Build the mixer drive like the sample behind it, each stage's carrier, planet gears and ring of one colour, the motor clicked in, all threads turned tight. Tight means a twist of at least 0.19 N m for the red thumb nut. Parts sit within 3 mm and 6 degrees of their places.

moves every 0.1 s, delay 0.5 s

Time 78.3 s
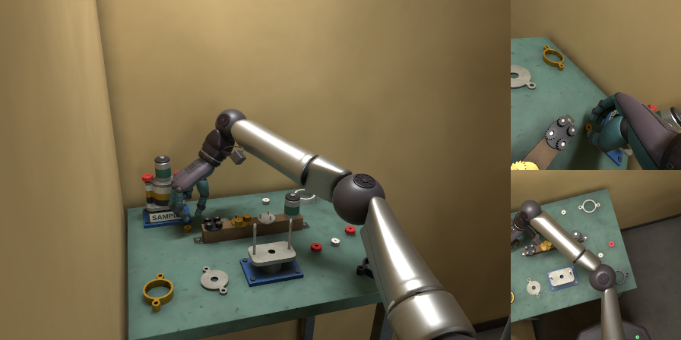C526 R462636462501600500413500450017t515531624i524563626m506563625r490540566l479539560e548600421

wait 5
R501498499
hold
hold
hold
R501505499
R501511500500499501500
R501516500
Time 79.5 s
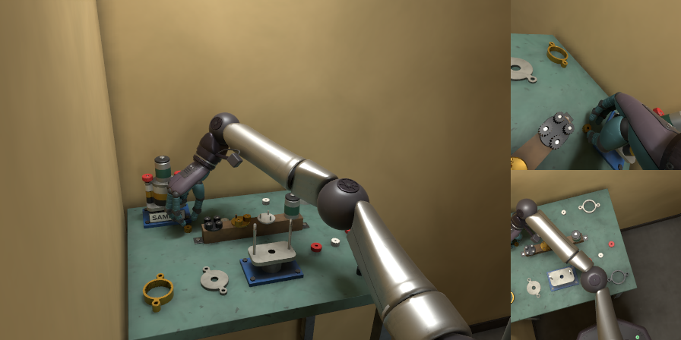C526 R461638463501600500415501447017t515531624i524563626m506563625r490540566l479539560e545601420

R501516500
R501512499
hold
hold
hold
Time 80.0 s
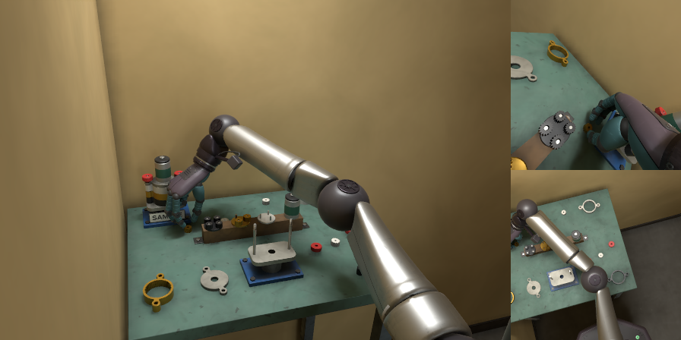C526 R461640463500600500415500447017t515531624i524563626m506563625r490540566l479539560e545602421

hold
Rt500504500i500494500m500495500
hold
Rt500504500i499494500m500495500
Rt500499500i499499500m500495500
Rm500494500
Rt501505499i499496499m500498499
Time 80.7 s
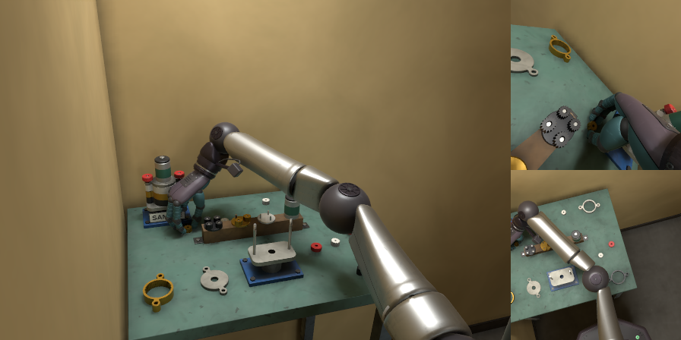C526 R461644463500600500416500446017t515531624i524563626m506563625r490540566l479539560e546604421

Rt501511497i499494498m500499498r500501498l500501498
Rt501510497i500495498r500500497l501500497
R502494499t501510497
R503484499m500497499r500500497l501500497
R515467499500502500500i498494498r500500497
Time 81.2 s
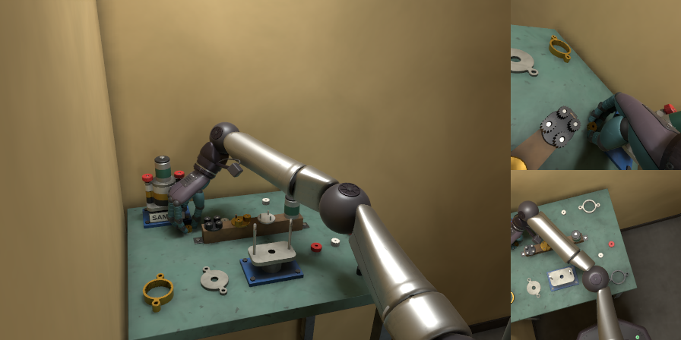C526 R461644463500600500416500446011t515531625i524559626m506556626r490540566l479539560e546604421

R534449499500503500500l500500498
R556447498500505500500m500497498r500500497l500500498e555475503
R572461497500506500500l500500498
R570483497500506500500t502509498i499493498r500501497l500501498
R555502498t502510498i499492498m500497499l500501498
